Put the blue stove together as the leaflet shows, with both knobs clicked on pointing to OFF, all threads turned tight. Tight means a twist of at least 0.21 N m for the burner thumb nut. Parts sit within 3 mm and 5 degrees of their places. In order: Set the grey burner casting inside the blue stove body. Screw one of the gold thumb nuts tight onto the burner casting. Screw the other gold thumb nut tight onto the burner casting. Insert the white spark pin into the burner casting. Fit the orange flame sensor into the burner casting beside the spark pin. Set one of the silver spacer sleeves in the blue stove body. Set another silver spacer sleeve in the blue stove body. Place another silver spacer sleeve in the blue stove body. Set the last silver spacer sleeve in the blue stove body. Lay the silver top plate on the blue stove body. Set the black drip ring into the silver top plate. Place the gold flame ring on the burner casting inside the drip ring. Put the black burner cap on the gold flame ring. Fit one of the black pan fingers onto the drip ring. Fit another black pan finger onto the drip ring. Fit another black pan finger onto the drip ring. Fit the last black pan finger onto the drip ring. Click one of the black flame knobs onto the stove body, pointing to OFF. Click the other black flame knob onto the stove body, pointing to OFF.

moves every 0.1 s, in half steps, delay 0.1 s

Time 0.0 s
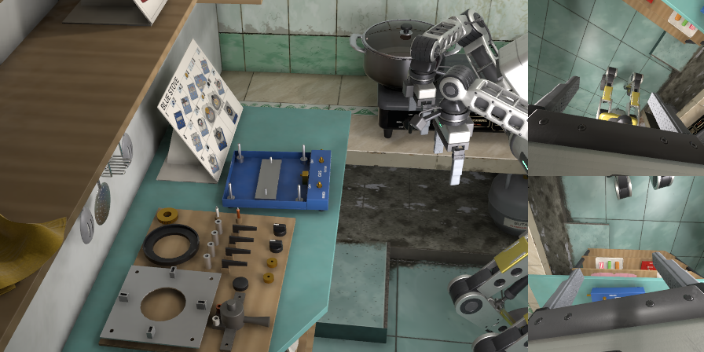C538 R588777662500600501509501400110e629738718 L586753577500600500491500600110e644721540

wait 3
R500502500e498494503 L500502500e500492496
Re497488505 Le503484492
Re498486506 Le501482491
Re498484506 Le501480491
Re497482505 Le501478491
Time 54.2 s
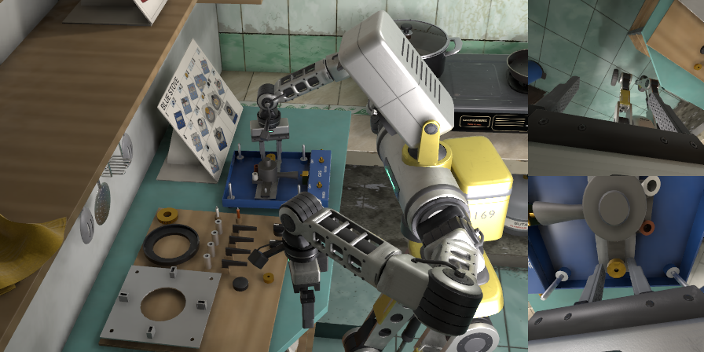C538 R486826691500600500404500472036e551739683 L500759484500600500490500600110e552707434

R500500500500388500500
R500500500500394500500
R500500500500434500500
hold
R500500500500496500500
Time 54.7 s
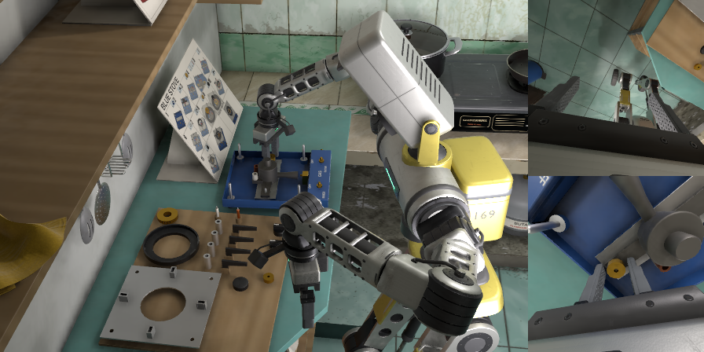C538 R486826691500600500446500416036e551739683 L500759484500600500490500600110e552707434

hold
hold
R500500500500502500483
hold
hold
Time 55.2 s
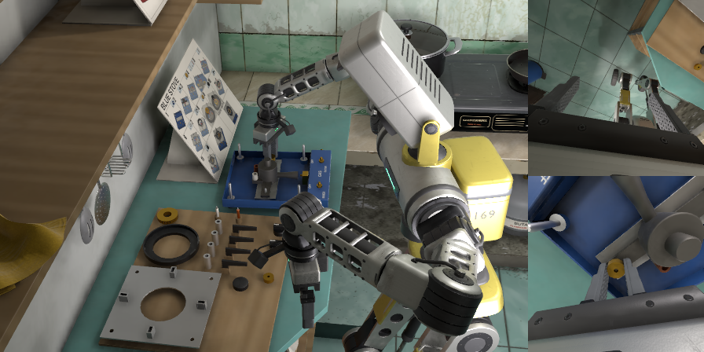C538 R486826691500600500446500416025e551739683 L500759484500600500490500600110e552707434

hold
R500500500500508500493
R500500500500546500500
R500500500500588500500
R500500500500608500500
R500500500500612500500
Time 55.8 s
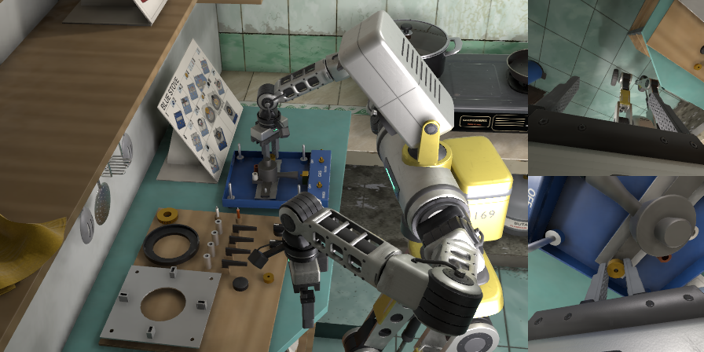C538 R486826691500600500415500447025e551739683 L500759484500600500490500600110e552707434

R502500501500612500500
R502500501500612500500
R502500501500614500500
R502500501500614500500
R502500501500612500500
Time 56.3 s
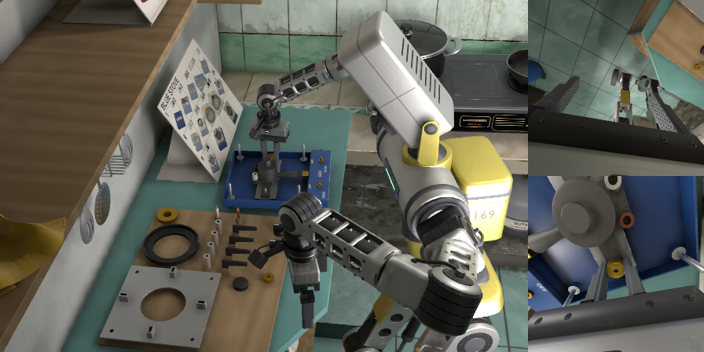C538 R486826691500600500412500548025e551739683 L500759484500600500490500600110e552707434

R502500501500612500500
R502500501500612500500
R502500501500612500500
R502500501500614500500
R502500501500614500500
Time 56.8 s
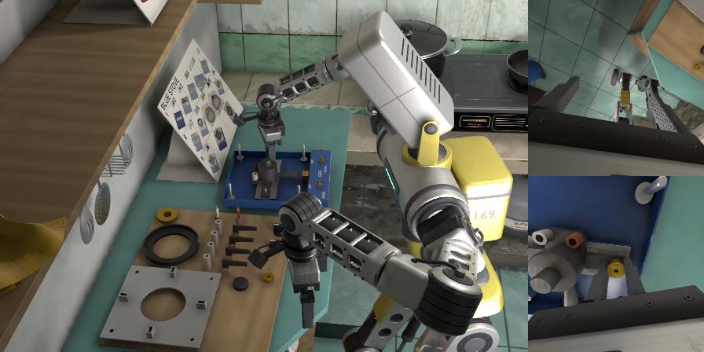C538 R486826691501600500498500600025e550740683 L500759484500600500490500600110e552707434

R503500499500612500500
R503500499500612500500
R503500499500612500500
R503500499500612500500
R503500499500612500500
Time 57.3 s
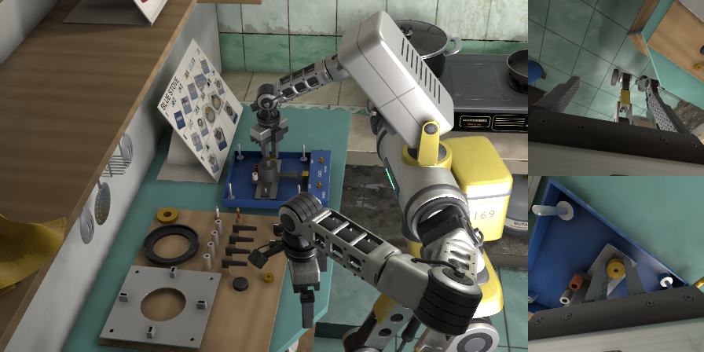C538 R486826692501600500581500559025e550740683 L500759484500600500490500600110e552707434

R501500498500612500500
R501500498500614500500
R501500498500614500500
R501502498500612500500
R500502500500612500500
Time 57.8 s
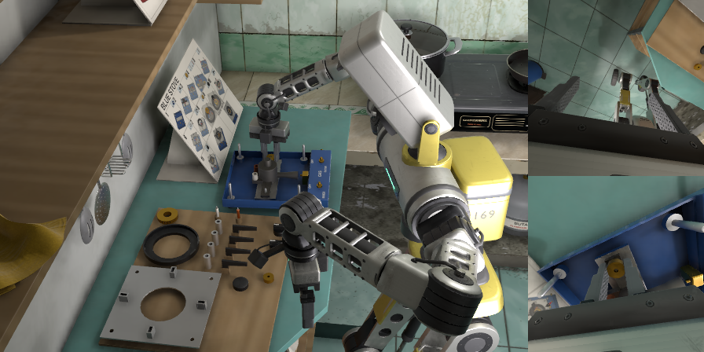C538 R486826692501600500591499458025e550739683 L500759484500600500490500600110e552707434

R500502500500612500500
R500502500500604500500
R500502500500566500500
R500500500500524500500
hold
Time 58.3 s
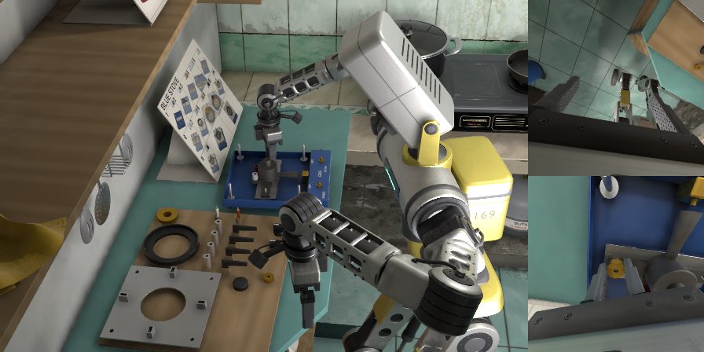C538 R486826692500600500522499402025e550739683 L500759484500600500490500600110e552707434

hold
R500500500500500500511
hold
R500500500500492500500
R500500500500452500500
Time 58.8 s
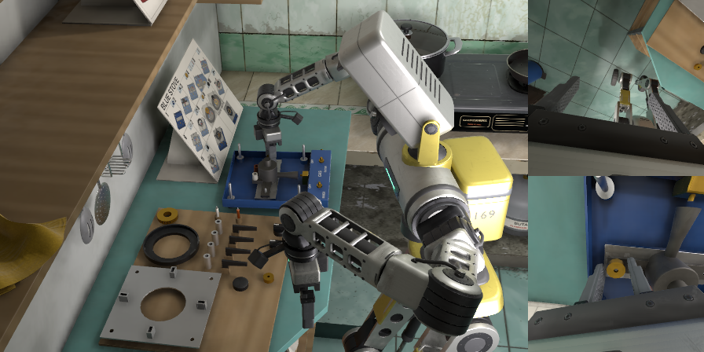C538 R486826691500600500522499402036e550739683 L500759484500600500490500600110e552707434

R500500500500410500500
R500500500500390500500
R500500500500386500500
R500500500500386500500
R500500500500386500500
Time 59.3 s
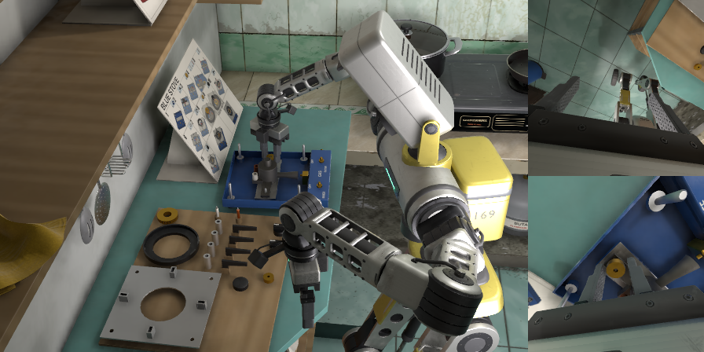C538 R486826691501600499584499445036e550739683 L500759484500600500490500600110e552707434

R500500500500386500500
R500500500500386500500
R500500500499386502500
R500500500499386502500
R500500500502386501500
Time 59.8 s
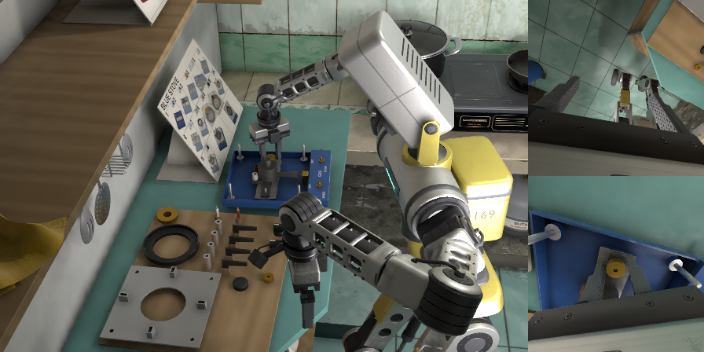C538 R486826691501600499588500548036e550739683 L500759484500600500490500600110e552707434

R500500500502386501500
R499498502500386500500
R499498502500388500500
R500500500500388500500
R500500500500386500500
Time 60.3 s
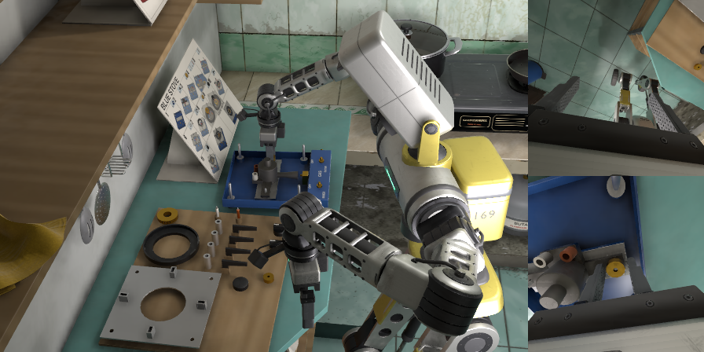C538 R486826692500600500490500600036e550739683 L500759484500600500490500600110e552707434

R500500500500386500500
R500500500500386500500
R500500500500386500500
R500500500500386500500
R500500500500386500500
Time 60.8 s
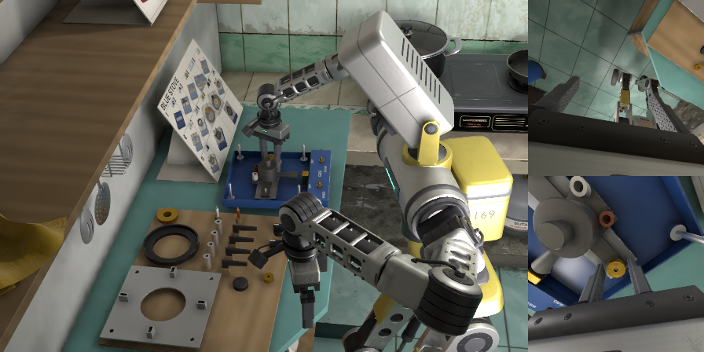C538 R486826692500600500413500548036e550739683 L500759484500600500490500600110e552707434

R500500500500394500500
R500500500500434500500
R500500500500476500500
hold
hold
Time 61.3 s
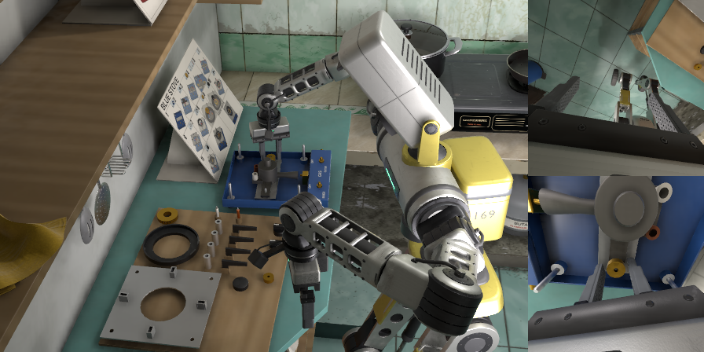C538 R486826691500600500403500478036e550739683 L500759484500600500490500600110e552707434

R502500501500502500483
hold
hold
hold
R500500500500506500493
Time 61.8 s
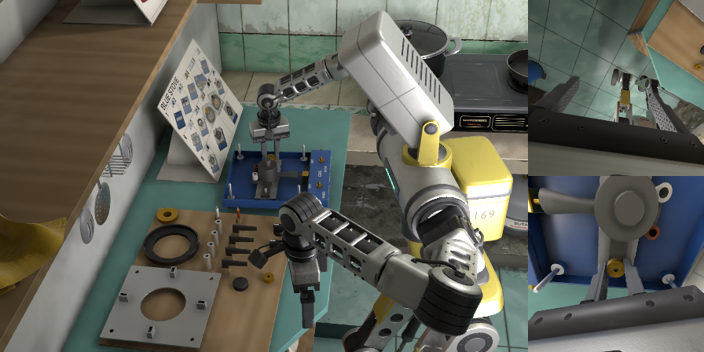C538 R486826692500600500402500478025e550739683 L500759484500600500490500600110e552707434

R500500500500544500500
R500500500500586500500
R500500500500604500500
R500500500500606500500
R500500500500606500500
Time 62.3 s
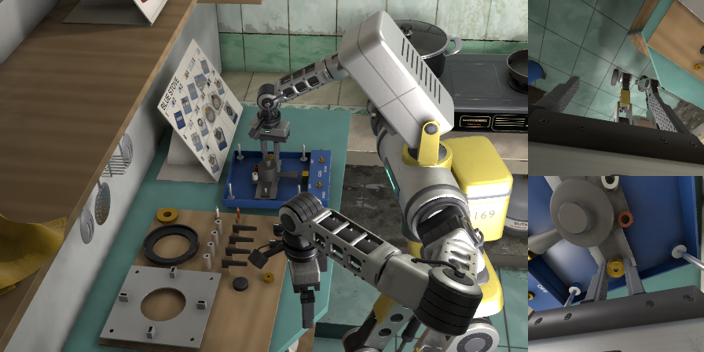C538 R486826692500600500408500540025e550739683 L500759484500600500490500600110e552707434

R500500500498606499500
R500500500498606499500
R500500500500608500500
R500500500500608500500
R500500500500608500500
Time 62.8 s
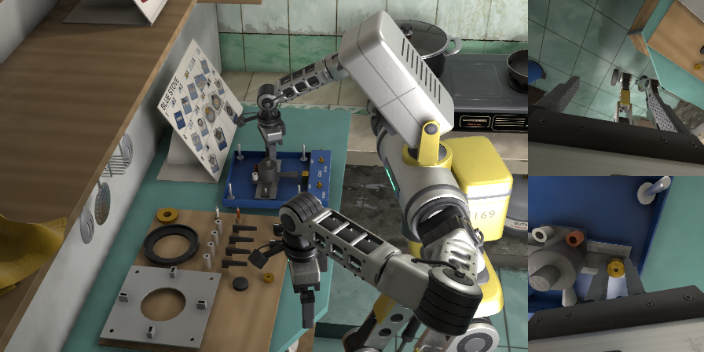C538 R486826692500600500494500600025e550739683 L500759484500600500490500600110e552707434

R500500500500606500500
R500500500500606500500
R500500500500608500500
R500500500499608502500
R500500500499606502500
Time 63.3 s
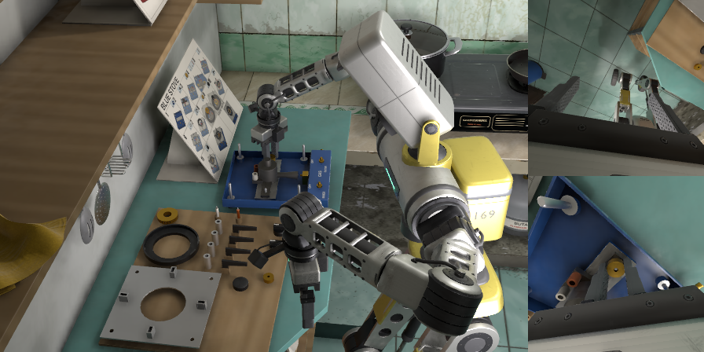C538 R486826691501600500575500566025e550739683 L500759484500600500490500600110e552707434

R500500500500606500500
R500500500500608500500
R500500500499600502500
R502500501499564502500
hold
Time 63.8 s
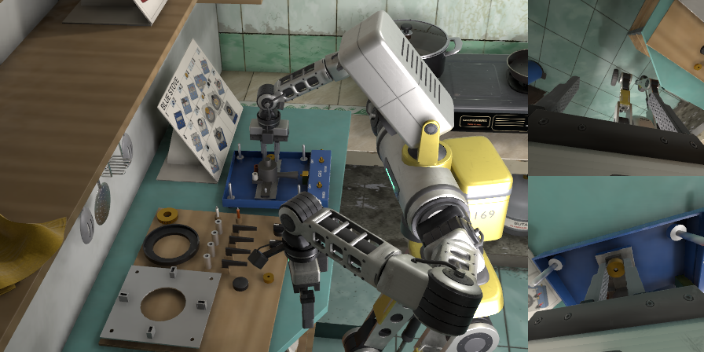C538 R486826691500600500598500479025e550739683 L500759484500600500490500600110e552707434

hold
hold
R502500501500504500511
hold
hold
hold
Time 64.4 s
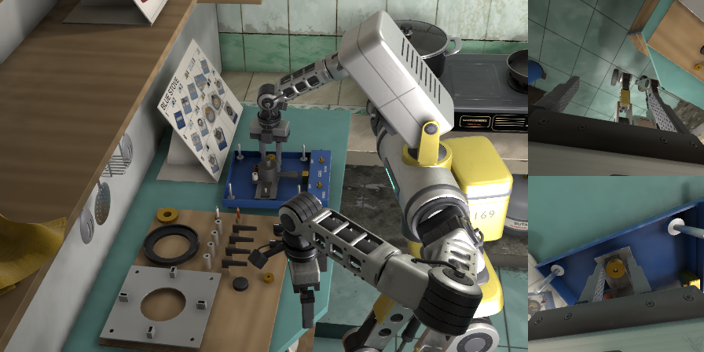C538 R487826692500600500597500474036e550738683 L500759484500600500490500600110e552707434

R498492499
R498476499
R499456494500492500500
R498436485500480500500e516474501
R497430463500464500506e517468499
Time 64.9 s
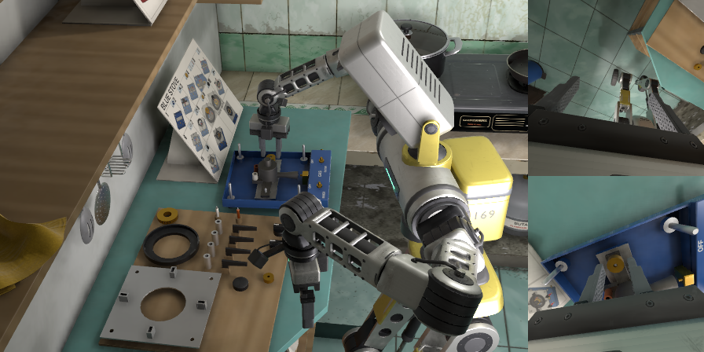C538 R486819691500600500598500478036e552734683 L500759484500600500490500600110e552707434

R498436435500450500500e513472499
R499454415501444498500
R497470404500442500500
R497484399498440499500
R497494396498442499500
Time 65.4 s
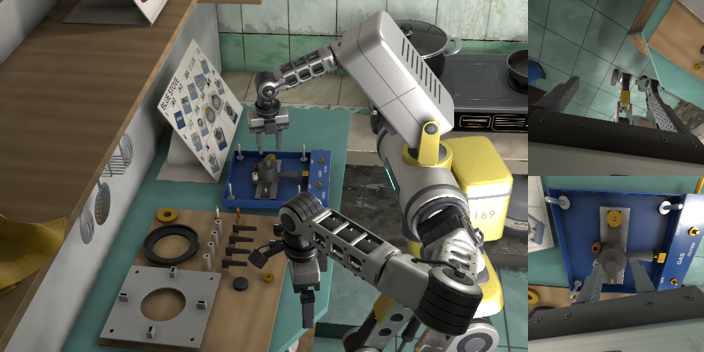C538 R486806670500600500596500527042e553731683 L500759484500600500490500600110e552707434

R495500395498442499500
R497500396500442500500
R497500396499442502500
R498500395497442501500
R497500396498442499500
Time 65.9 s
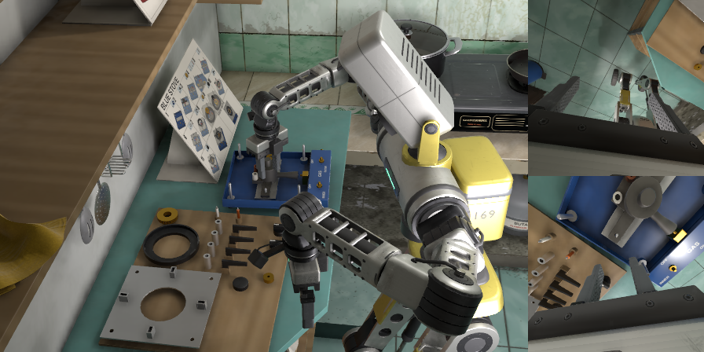C538 R485805642500600500567500574042e544750681 L500759484500600500490500600110e552707434

R497500396500442500500
R497502396500442500500
R497500396500442500500e427558447
R498500395500442500500e424530448
R498500395500442500500e421504448
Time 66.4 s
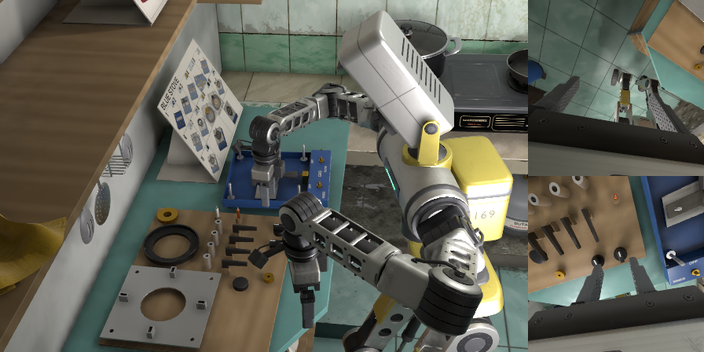C538 R484805616500600500523500597042e528766671 L500759484500600500490500600110e552707434

R497500396498442499500e422492444
R497502396497442501500e426486441
R498510397497442501500e434498432
R496520401498442499500
R497536415500442500500
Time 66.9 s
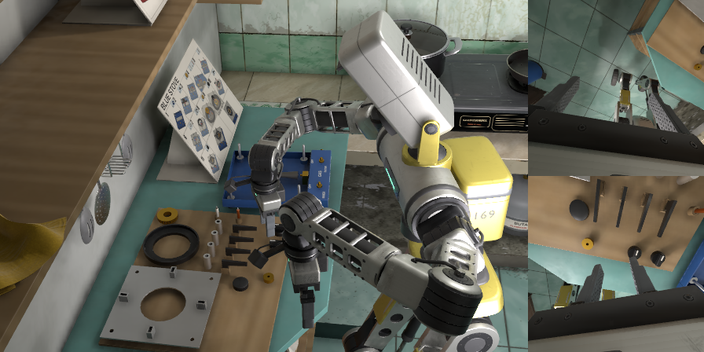C538 R483806588500600500468500595042e508766654 L500759484500600500490500600110e552707434

R499552438499442502500
R501554465497448501500
R500546486497460501500
R500530496499474502500
R500512500500488500500
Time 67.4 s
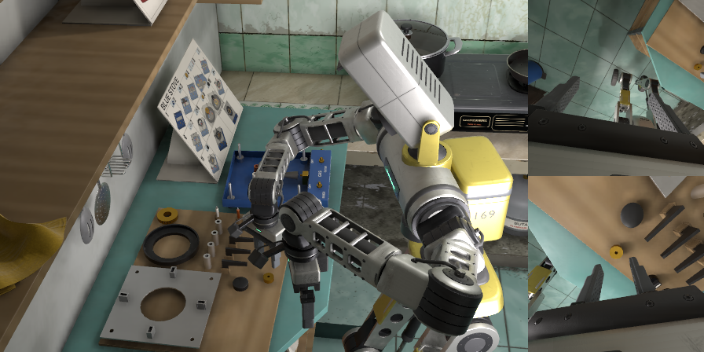C538 R483819573500600500425501566042e502771642 L500759484500600500490500600110e552707434

hold
hold
hold
R500520500
R499540502
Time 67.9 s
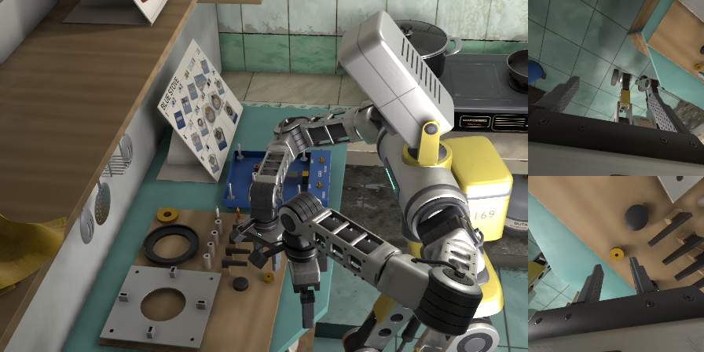C538 R482820573500600499423501564042e502772642 L500759484500600500490500600110e552707434

R499550502
R500552500
R501542498
R500528500
R500512500
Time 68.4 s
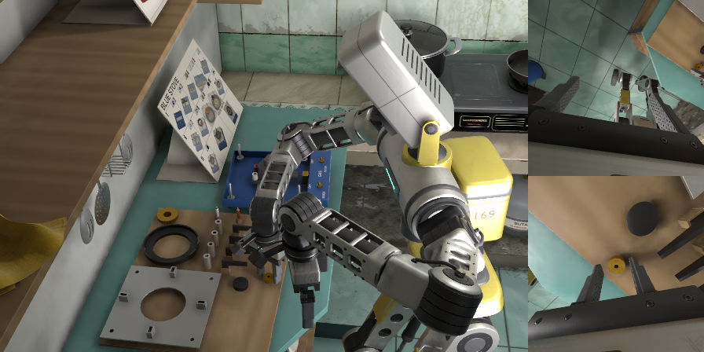C538 R483832573501600500423501564042e505776642 L500759484500600500490500600110e552707434

R500504500
hold
R500500500502500501479
hold
hold
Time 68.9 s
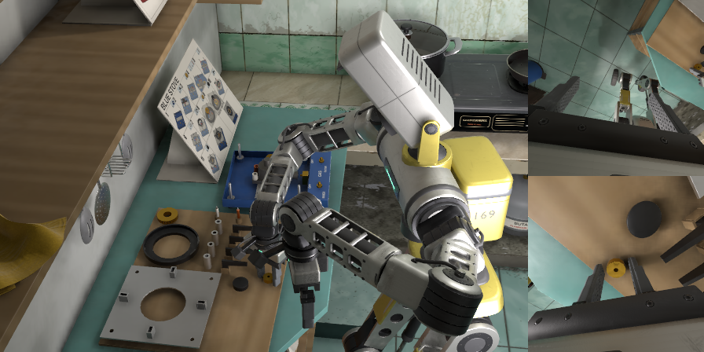C538 R483833573500600500423500564026e505776642 L500759484500600500490500600110e552707434

hold
R500500500498500499494
hold
hold
R499484502500486500500
R500466504499470502500
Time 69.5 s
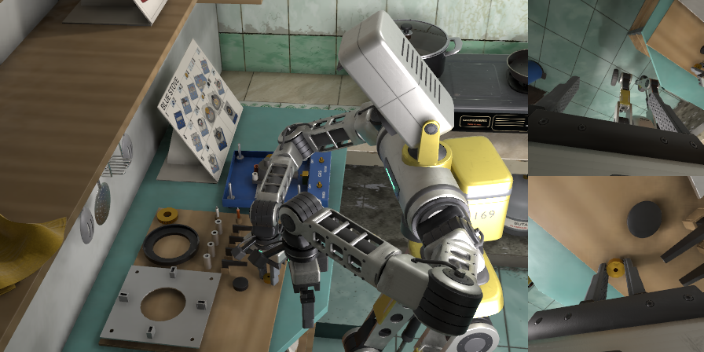C538 R483833573501600500422501563026e505776642 L500759484500600500490500600110e552707434

R500450519499454502500
R499444539500444500500
R499450566500438500500
R499462584500438500500
R500478594502438501500
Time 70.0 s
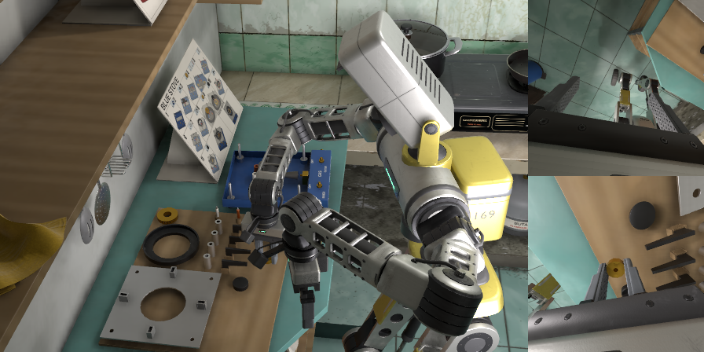C538 R482820584500600499402500519026e508765655 L500759484500600500490500600110e552707434

R499490599502438501500
R500496602500438500500
R500498602500438500500
R500500602500436500500
R498502600503436499500
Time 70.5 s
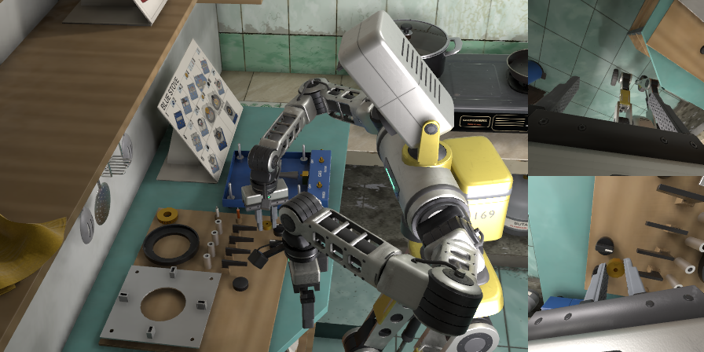C538 R482818611500600499407500462026e525755672 L500759484500600500490500600110e552707434

R498502600503438499500
R499500599500438500500
R498498600500436500500
R499500599502436501500
R498502589502436501500
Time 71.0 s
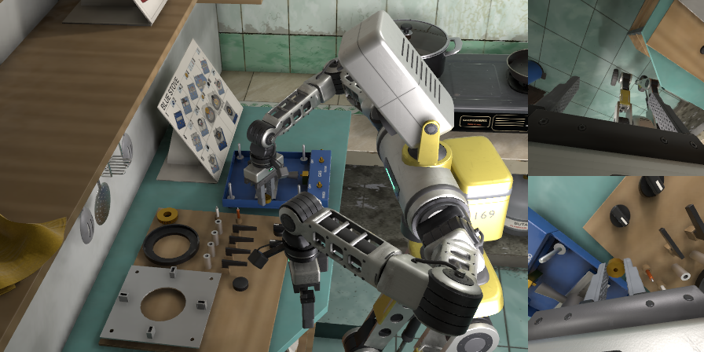C538 R482818636501600499439500420026e538748679 L500759484500600500490500600110e552707434

R500502575500438500500
R500506552500448500500
R499512532502462501500
R500510514502480501500
hold
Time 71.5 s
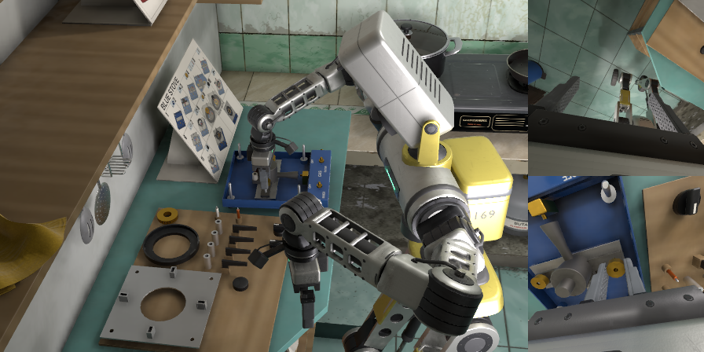C538 R482820654500600500485500401026e545744682 L500759484500600500490500600110e552707434

R500500500500498500500
hold
hold
R498506499
R498514499501500498500
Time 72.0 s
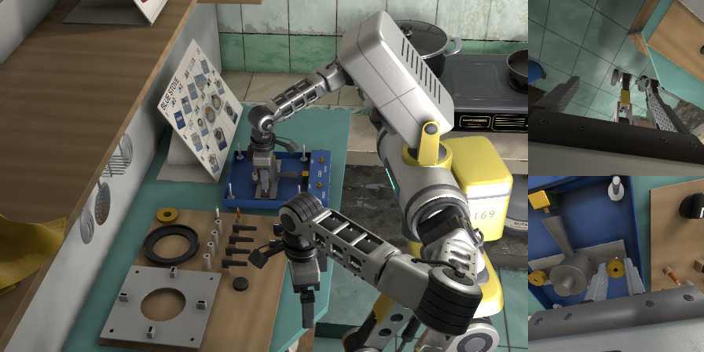C538 R482820654500600500488500401026e545744682 L500759484500600500490500600110e552707434

R499514502
R499512502
R500510500
R501508498
R500508500
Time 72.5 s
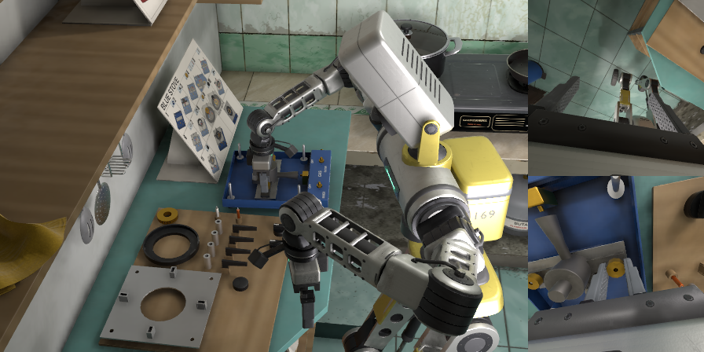C538 R482824654501600500488501401026e544745681 L500759484500600500490500600110e552707434

R500510500
R500508500
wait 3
R500502500
hold
hold
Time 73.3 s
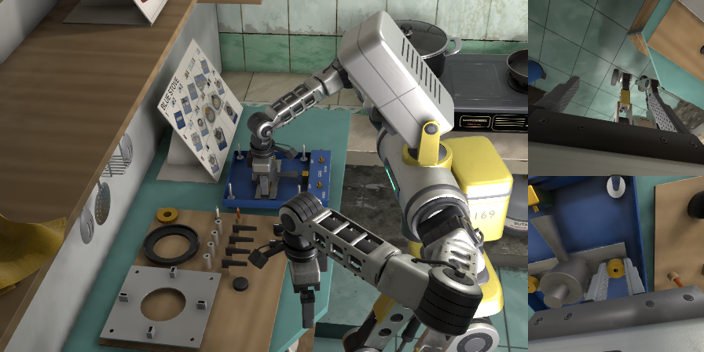C538 R482825654501600500488500401025e543746681 L500759484500600500490500600110e552707434

R500502500500500500492
hold
R500502500500526500500
R500502500500570500500
R500502500500600500500
R500502500500608500500
R500502500500610500500
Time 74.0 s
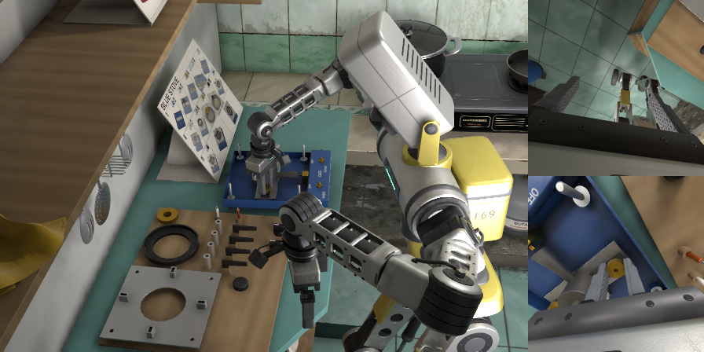C538 R482825654501600500438501421025e544746681 L500759484500600500490500600110e552707434

R500502500500610500500
R500502500500610500500
R500502500500610500500
R500502500500610500500
R500502500499612502500
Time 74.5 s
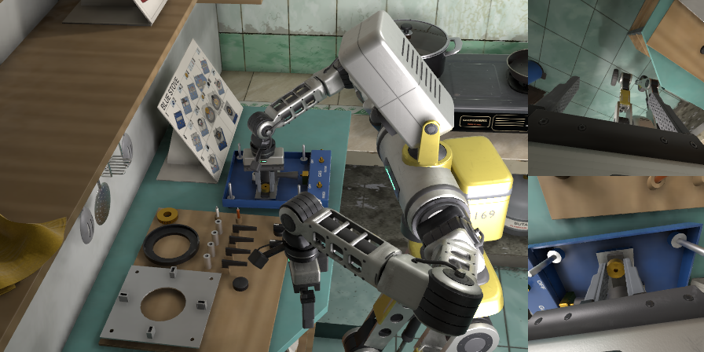C538 R482825654501600499403501523025e544746681 L500759484500600500490500600110e552707434

R500502500499612502500
R500502500500610500500
R500502500500610500500
R500502500500610500500
R500502500500610500500
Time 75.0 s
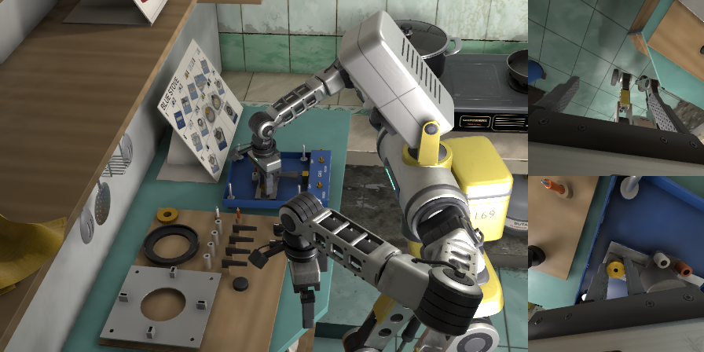C538 R482826654500600499461500592025e544746681 L500759484500600500490500600110e552707434

R500502500500610500500
R500502500500612500500
R500502500500612500500
R500502500500610500500e497494501
R500502500500610500500
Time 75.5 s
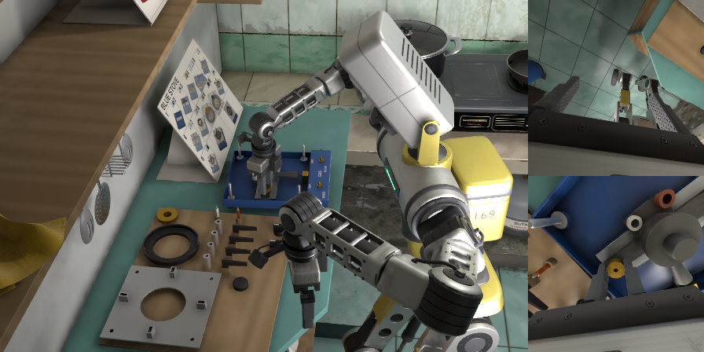C538 R482826654500600500568500574025e544746681 L500759484500600500490500600110e552707434

R500502500498610499500
R500502500500610500500
R500502500500610500500
R500502500500610500500
R500502500500612500500
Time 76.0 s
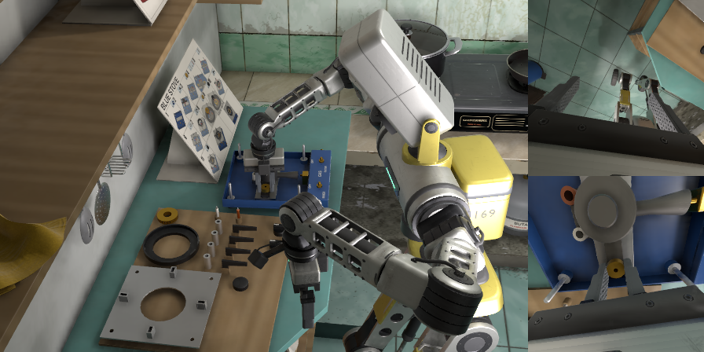C538 R482826654500600501598500480025e544746681 L500759484500600500490500600110e552707434

R500504500499612502500
R500504500500586500500
R500502500500542500500
hold
hold
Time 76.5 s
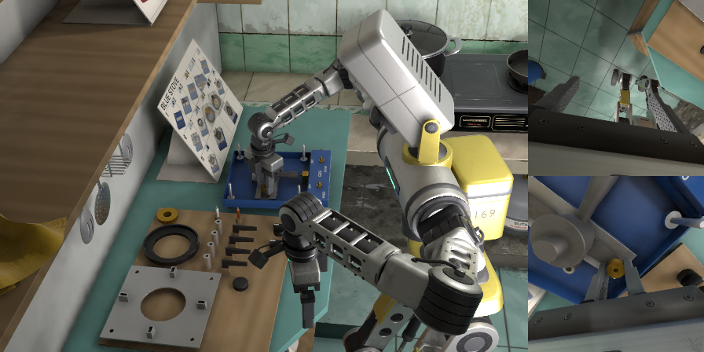C538 R482826654501600501569500427025e544746681 L500759484500600500490500600110e552707434

R500504500500498500511
hold
hold
hold
R500498500499492502500
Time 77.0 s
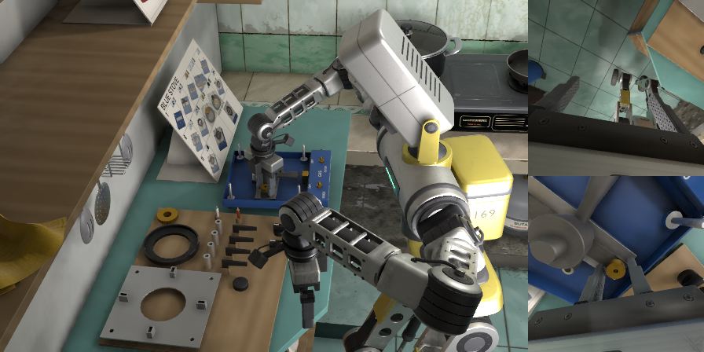C538 R482826654501600501569500428036e544746681 L500759484500600500490500600110e552707434

R500498500499454502500
R500500500500412500500
R500500500500392500500
R500500500500388500500
R502498501502388501500
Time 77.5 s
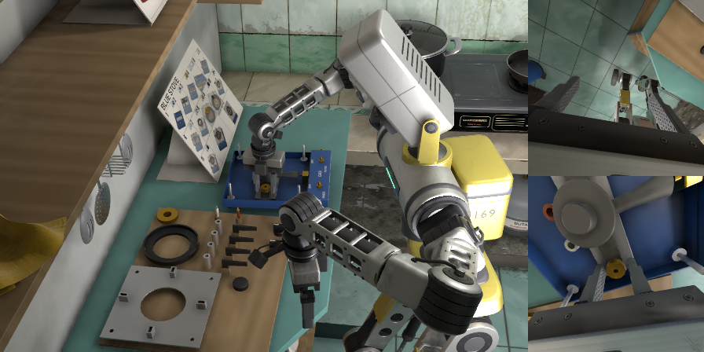C538 R482826654500600500599500485036e544746681 L500759484500600500490500600110e552707434

R500498500502388501500
R500500500500388500500
R500500500500386500500
R499500502500386500500
R500500500500388500500
